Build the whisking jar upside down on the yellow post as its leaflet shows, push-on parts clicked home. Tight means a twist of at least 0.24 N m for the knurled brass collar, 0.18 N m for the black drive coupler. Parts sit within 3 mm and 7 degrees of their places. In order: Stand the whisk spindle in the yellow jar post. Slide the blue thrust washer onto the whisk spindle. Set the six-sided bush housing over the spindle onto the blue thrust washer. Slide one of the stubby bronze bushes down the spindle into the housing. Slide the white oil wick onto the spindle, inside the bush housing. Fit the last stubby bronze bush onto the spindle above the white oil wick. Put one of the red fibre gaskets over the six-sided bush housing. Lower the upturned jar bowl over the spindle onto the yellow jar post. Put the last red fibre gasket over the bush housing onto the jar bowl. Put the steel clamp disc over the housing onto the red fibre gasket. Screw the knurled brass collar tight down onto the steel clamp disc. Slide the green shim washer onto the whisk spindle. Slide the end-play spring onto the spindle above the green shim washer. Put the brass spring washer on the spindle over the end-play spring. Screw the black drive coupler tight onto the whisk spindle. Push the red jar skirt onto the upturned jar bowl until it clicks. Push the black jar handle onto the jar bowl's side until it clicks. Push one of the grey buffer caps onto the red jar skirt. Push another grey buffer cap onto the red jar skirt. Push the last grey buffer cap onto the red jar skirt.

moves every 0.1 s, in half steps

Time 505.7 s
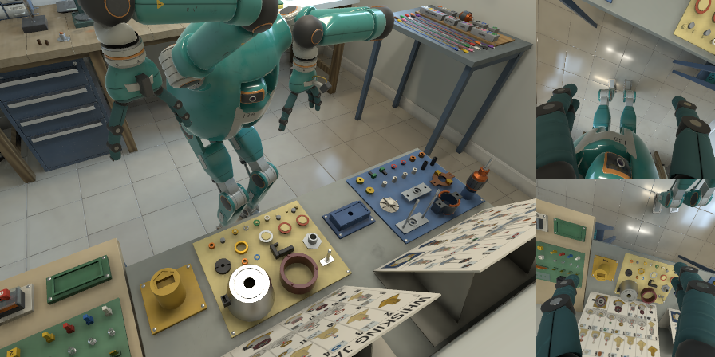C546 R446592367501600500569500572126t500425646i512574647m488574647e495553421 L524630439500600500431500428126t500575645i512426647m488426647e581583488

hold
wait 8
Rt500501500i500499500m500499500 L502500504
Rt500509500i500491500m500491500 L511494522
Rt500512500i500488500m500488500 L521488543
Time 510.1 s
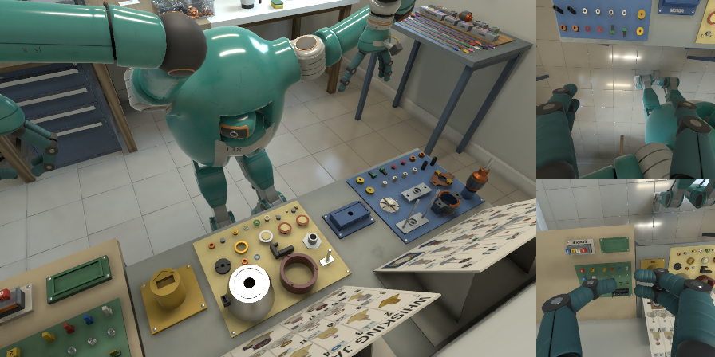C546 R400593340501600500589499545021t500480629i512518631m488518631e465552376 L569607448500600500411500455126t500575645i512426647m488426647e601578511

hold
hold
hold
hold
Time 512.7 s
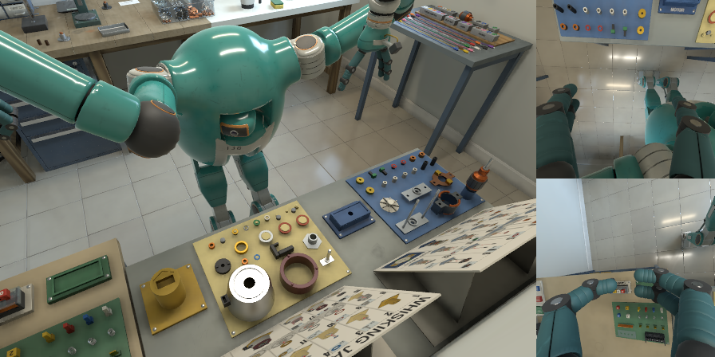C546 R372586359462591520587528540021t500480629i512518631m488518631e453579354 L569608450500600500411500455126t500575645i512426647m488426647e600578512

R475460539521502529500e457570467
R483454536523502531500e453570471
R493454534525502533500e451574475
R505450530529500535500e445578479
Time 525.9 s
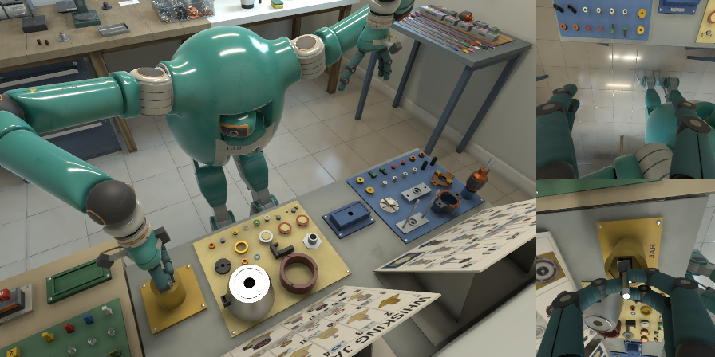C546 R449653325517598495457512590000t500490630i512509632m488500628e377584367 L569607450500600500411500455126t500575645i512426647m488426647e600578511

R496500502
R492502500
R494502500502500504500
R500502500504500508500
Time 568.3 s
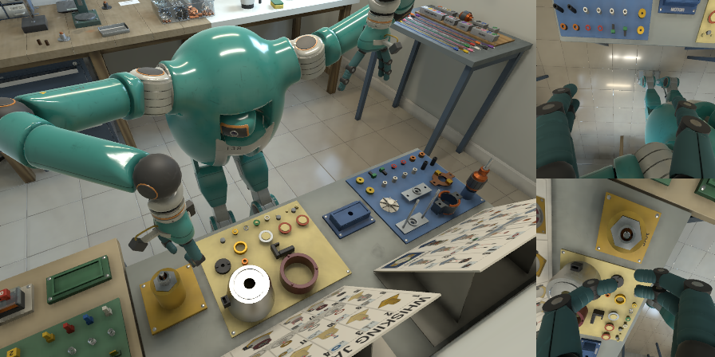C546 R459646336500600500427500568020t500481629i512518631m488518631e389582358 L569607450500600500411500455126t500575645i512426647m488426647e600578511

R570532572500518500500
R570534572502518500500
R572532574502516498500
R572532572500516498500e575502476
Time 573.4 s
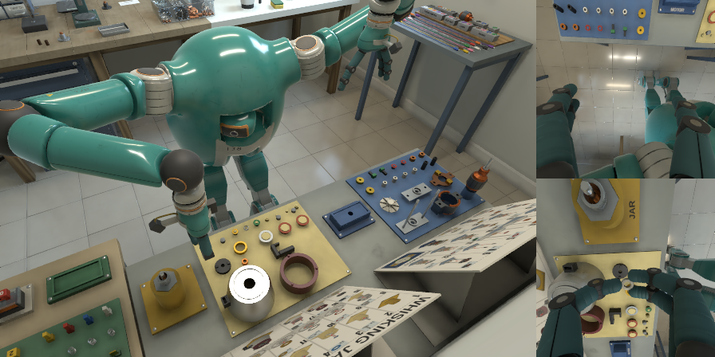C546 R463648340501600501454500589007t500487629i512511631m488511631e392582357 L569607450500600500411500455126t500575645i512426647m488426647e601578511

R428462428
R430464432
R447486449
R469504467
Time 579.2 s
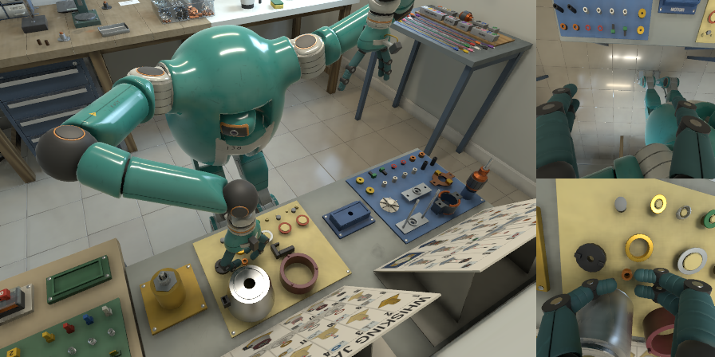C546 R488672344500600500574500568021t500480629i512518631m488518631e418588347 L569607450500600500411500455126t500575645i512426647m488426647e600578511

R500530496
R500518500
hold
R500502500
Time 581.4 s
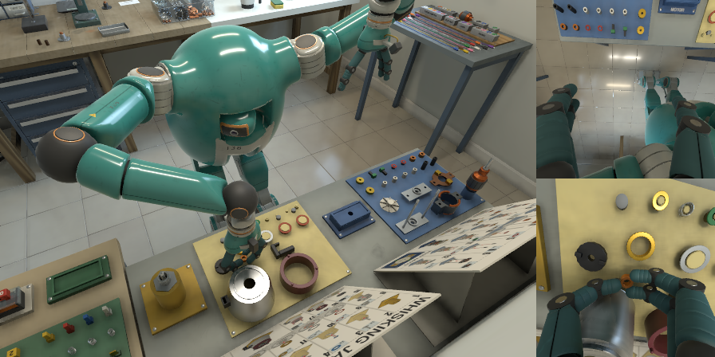C546 R488669344500600500574500567007t500486629i512513630m488507630e418588347 L569607450500600500411500455126t500575645i512426647m488426647e601578511

R486432492500484500500
R470436485500466500500
R447444473500442502500
R429452466500422502500
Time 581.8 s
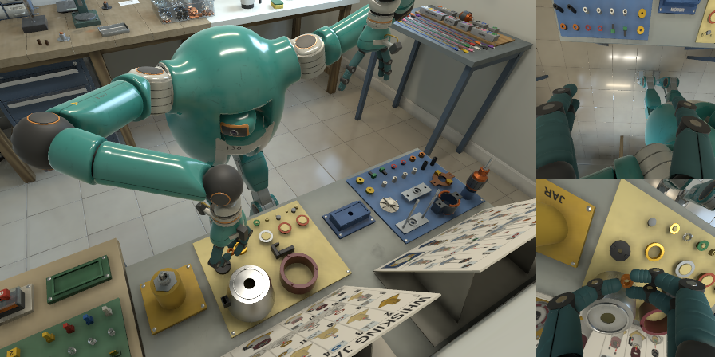C546 R479656340500600500549500587007t500486629i512513630m488507630e410583350 L569607450500600500411500455126t500575645i512426647m488426647e600578511

R421456462500414500500
R419456462502412500500
R421456462502410502500e439488530
R421456462500410502500
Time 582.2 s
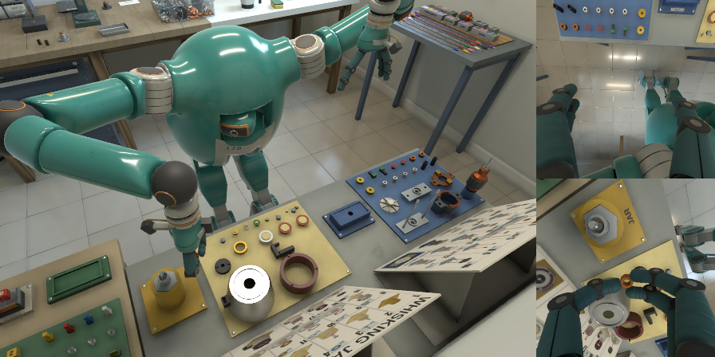C546 R462647332500600500486500599007t500486629i512513630m488507630e394581356 L569607450500600500411500455126t500575645i512426647m488426647e601578511

R423454462500410502500
R425458462500414500500
R441482472500434500500
R464504483500458502500
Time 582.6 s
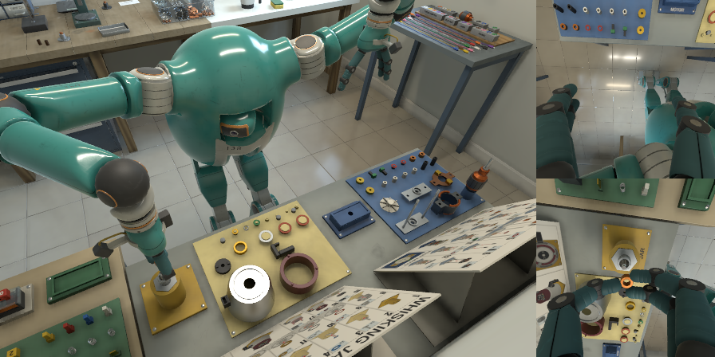C546 R448640325501600500437501578007t500486629i512513630m488507630e384581362 L569607450500600500411500455126t500575645i512426647m488426647e601578511

R484508492500480502500
hold
hold
hold
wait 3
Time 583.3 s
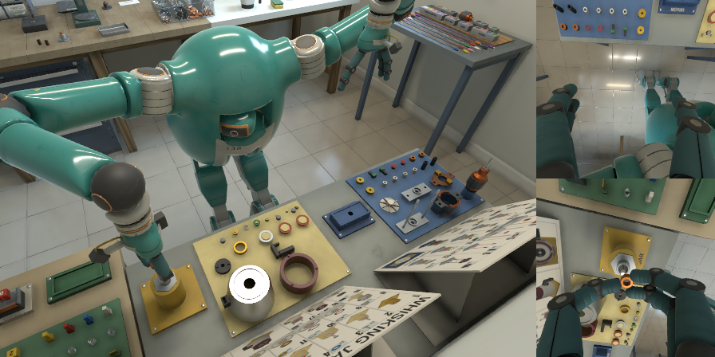C546 R446641325500600500433500574007t500486629i512513630m488507630e383582362 L569607450500600500411500455126t500575645i512426647m488426647e601578511

R504508498498500502500
R508516498
R508520498498498504500
R506518498498498504500
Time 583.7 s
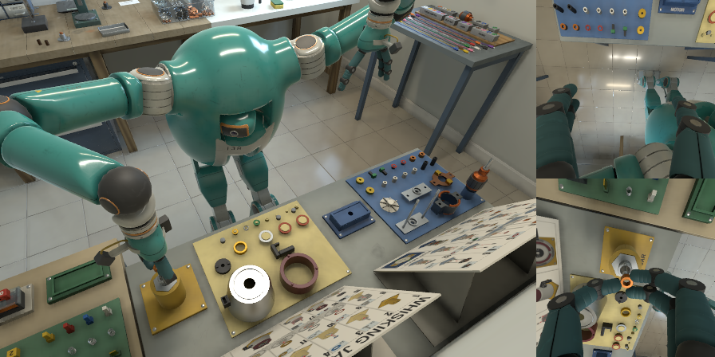C546 R447644324498600499433500574007t500486629i512513630m488507630e384582361 L569607450500600500411500455126t500575645i512426647m488426647e601578511

R506514500498500502500
R502510500
R500510500
R498512500
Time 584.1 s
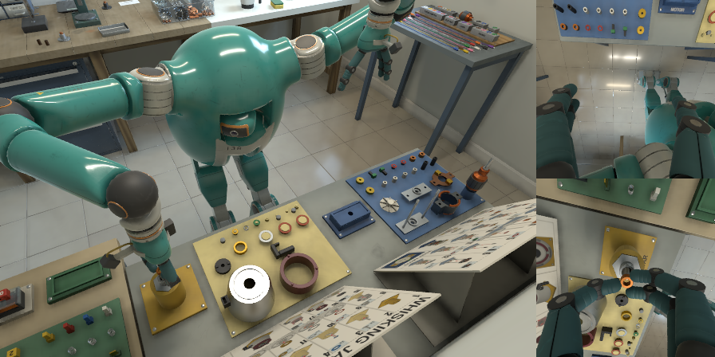C546 R448646324497600498433500574007t500486629i512513630m488507630e385583361 L569607450500600500411500455126t500575645i512426647m488426647e601578511

R500516500
R500520500
R500520500
R500516500
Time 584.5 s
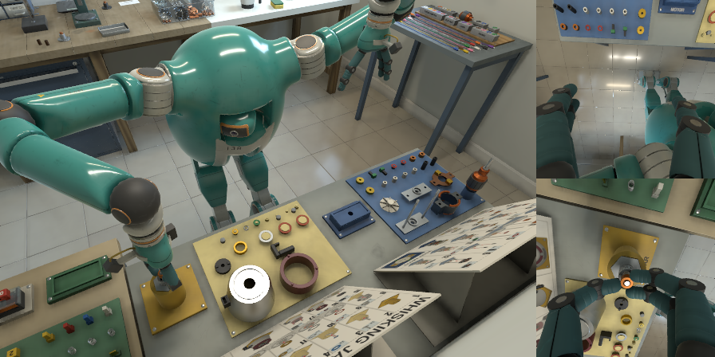C546 R448650324497600498433500574007t500486629i512513630m488507630e385584360 L569607450500600500411500455126t500575645i512426647m488426647e601578511

R500508500i500499500
Rt500499500i500501500m500501500
Rt500497500i500502500m500503500
Ri500503500m500503500
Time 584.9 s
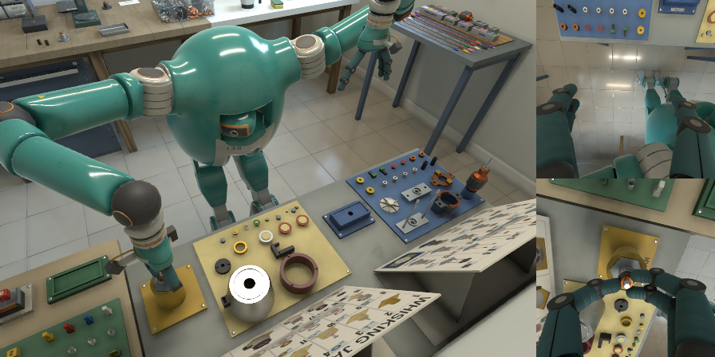C546 R448651324497600498433500574009t500485629i512514630m488508630e385585360 L569607450500600500411500455126t500575645i512426647m488426647e601578511

Rt500497500
Rt500499500i500501500m500505500
Rm500505501
Rt500501500i500499500
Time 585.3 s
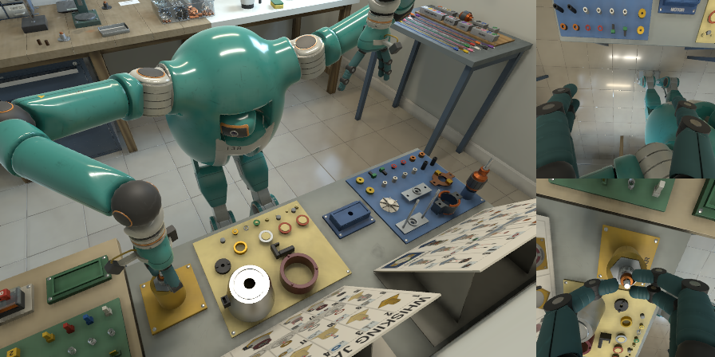C546 R448651324497600498433500574014t500483629i512516630m488513630e385585360 L569607450500600500411500455126t500575645i512426647m488426647e601578511

hold
hold
Rm500501500
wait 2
R500492500
R500484500
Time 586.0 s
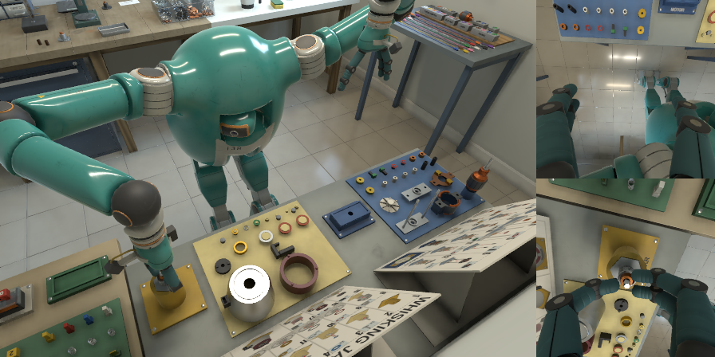C546 R448651324497600498433500574014t500484629i512515630m488515630e385584360 L569607450500600500411500455126t500575645i512426647m488426647e601578511

R502482502502500498500
R502486506506500494500
R502492504e496494504
Re500492502
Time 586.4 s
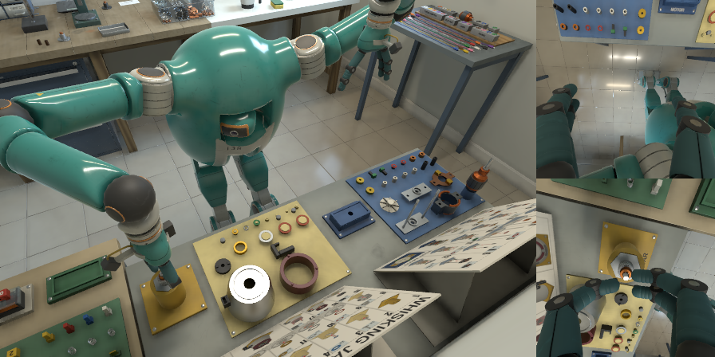C546 R448648325500600500433500574014t500484629i512515630m488515630e384583361 L569607450500600500411500455126t500575645i512426647m488426647e601578511

hold
hold
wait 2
Rt500502499i500499499m500499499
Rt500503500i500497500m500497500
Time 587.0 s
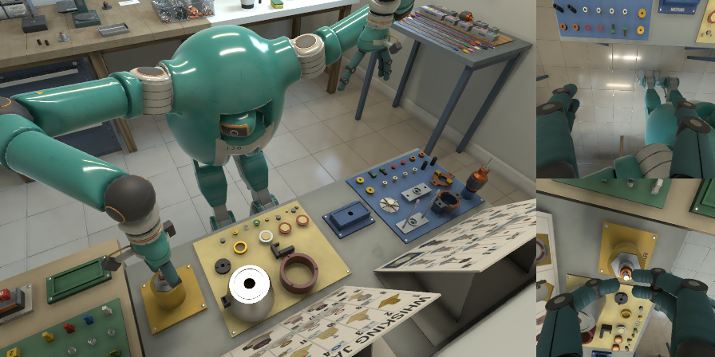C546 R449648325500600500433500574013t500485629i512515630m488515630e385583361 L569607450500600500411500455126t500575645i512426647m488426647e601578511

Rt500501500i500499500m500499500
Rt500501500i500499500m500499500
Rt500499500
Rt500501500i500499500m500499500
Rt500502501i500497501m500497501
Rt500501500i500499500m500499500
Rt500501499i500499499m500499499
Rt500500499i500499500m500499500
Rt500501500i500498500m500498500
Rt500501500
Rt500501501i500499500m500499500
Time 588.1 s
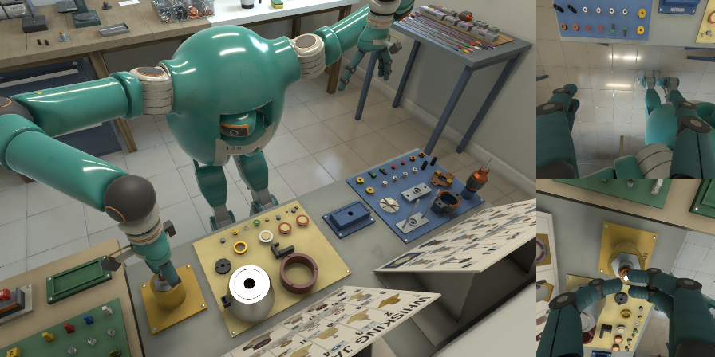C546 R449648325500600500433500574005t500488629i512510630m488510630e385583361 L569607450500600500411500455126t500575645i512426647m488426647e600578511

Rt500501500i500499500m500499500
Rt500499500i500500501m500500501
Rt500500501
hold
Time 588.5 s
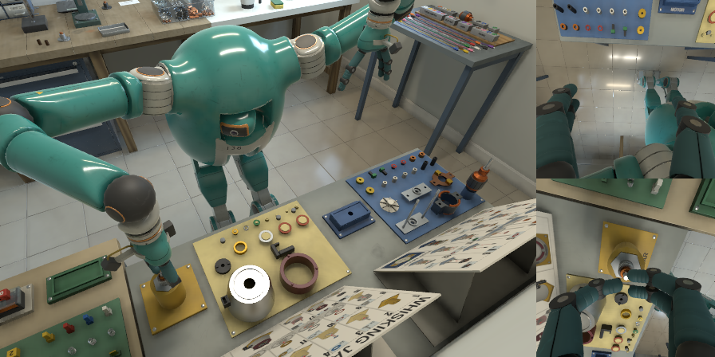C546 R449648325500600500433500574005t500488630i512510631m488510631e385583361 L569607450500600500411500455126t500575645i512426647m488426647e601578511

hold
R500508500t500501500
R500516500
R500518500
R500518500
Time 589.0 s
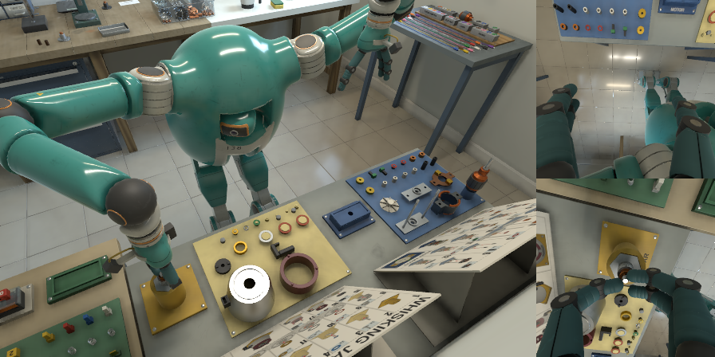C546 R449650325500600500433500574004t500489629i512510630m488510631e385583361 L569607450500600500411500455126t500575645i512426647m488426647e601578511

R500522500i500501500
R500526500i500501501
R498530500t500499502
R498532502
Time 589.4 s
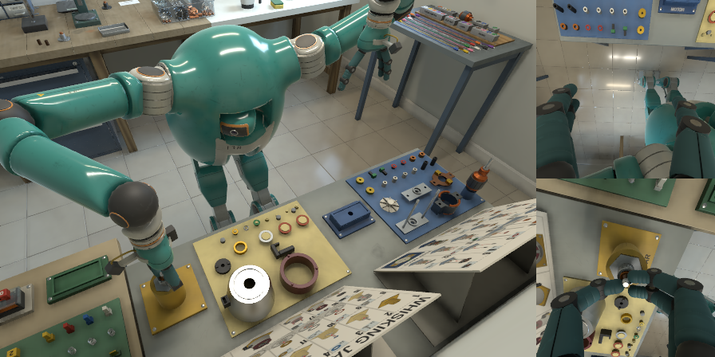C546 R449652325500600499433501574003t500490627i512511628m488510631e385584360 L569607450500600500411500455126t500575645i512426647m488426647e600578511

Rt500498503i500499502
R498526502t500498502i500501503m500498499
Rt500499502i500501503
Ri500501503
Ri500501503
hold
R498522502
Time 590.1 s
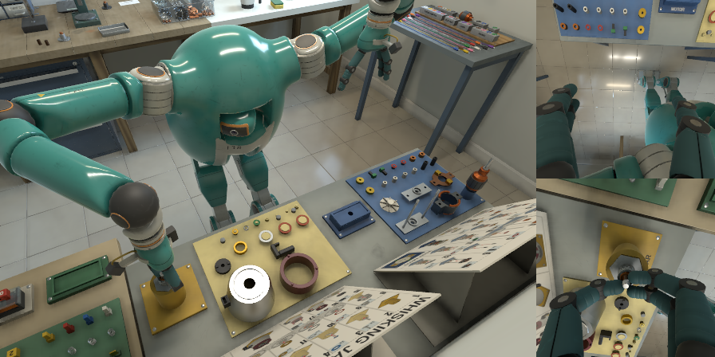C546 R449652325500600499433501574003t500490626i512511627m488509630e385584360 L569607450500600500411500455126t500575645i512426647m488426647e600578511

R498514502
R498502502
R498494502
R498486500
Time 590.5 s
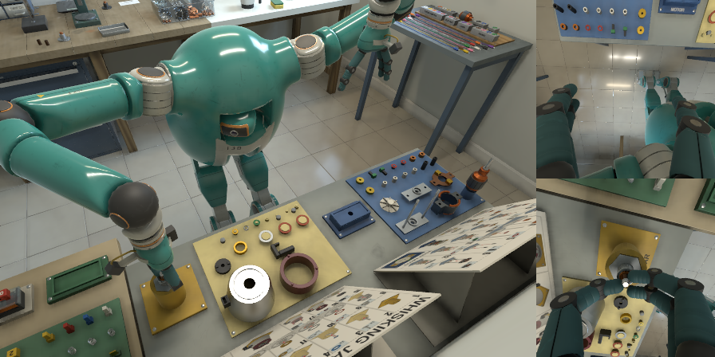C546 R449651325500600500433500574004t500489628i512511629m488509630e385584360 L569607450500600500411500455126t500575645i512426647m488426647e601578511

R500488500t500498501i500502501m500501500
R500494500t500496501i500503501m500505500
Rt500494501i500504501m500507500
hold
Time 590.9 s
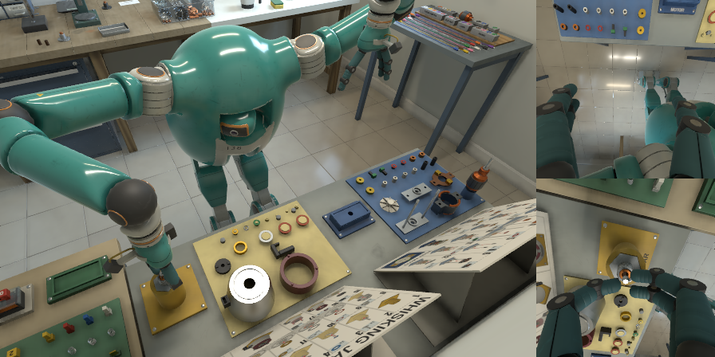C546 R449650325500600500433500574012t500485629i512514631m488513630e384584361 L569607450500600500411500455126t500575645i512426647m488426647e601578511

hold
hold
hold
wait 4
R500476500
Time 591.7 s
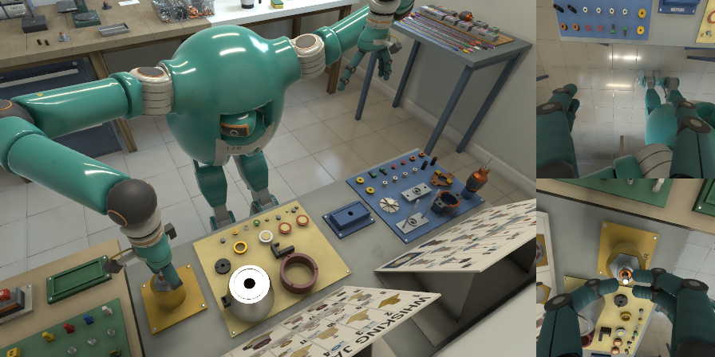C546 R449650325500600500433500574015t500483630i512515631m488515630e384584361 L569607450500600500411500455126t500575645i512426647m488426647e601578511

R506458504t500497500i500504500m500504500
R533468521500506500500t500489501i500511500m500511500
R559494542500510500500
R575514554500512500500e545494477
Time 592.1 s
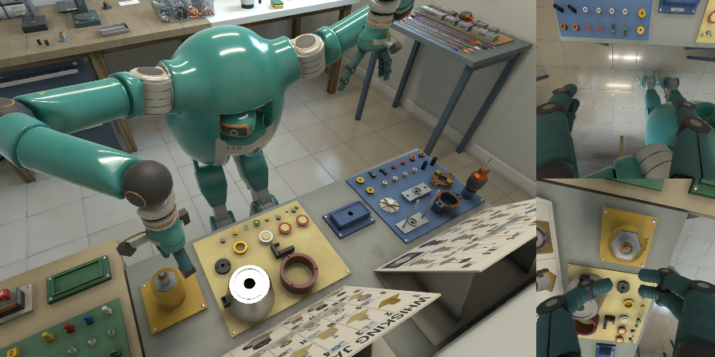C546 R455644329500600500436500577031t500475630i512523631m488523630e388582359 L569607450500600500411500455126t500575645i512426647m488426647e600578511

R582524558500512500500t500497499e553492475
R584528560500512500500
R586530562500512500500
R584530560500514500500
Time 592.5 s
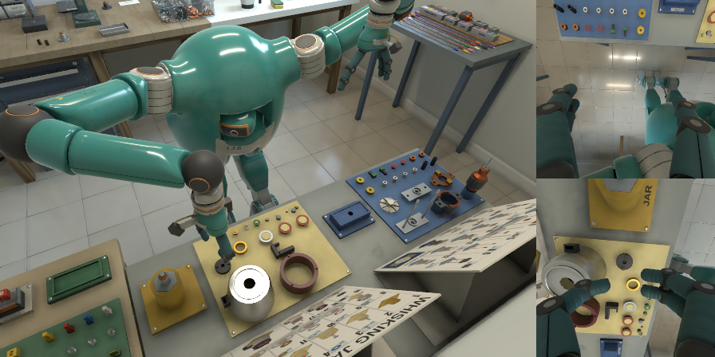C546 R475651344499600500444500583037t500472629i512526631m488526630e401582353 L569607450500600500411500455126t500575645i512426647m488426647e601578511

R584528560500514498500
R584528560500514498500e586502482
R584530562500512498500e588502486
R584528560500512500500e590506490
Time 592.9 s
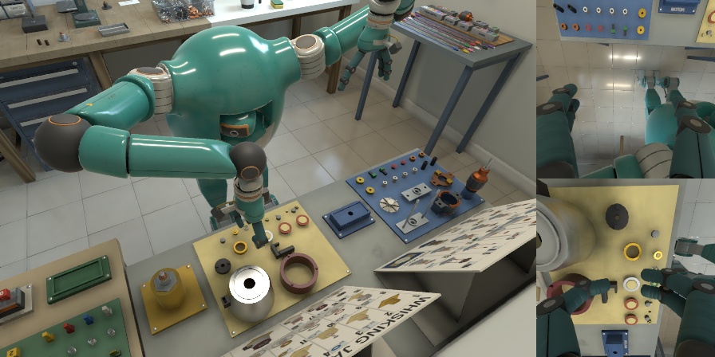C546 R494657356500600500452500588037t500472629i512526631m488526630e419583349 L569607450500600500411500455126t500575645i512426647m488426647e601578511

R584528560500514500500e598510495
R582528558500514500500e596514499
R578528556500512498500e590512508
R557534542502508498500e566520506
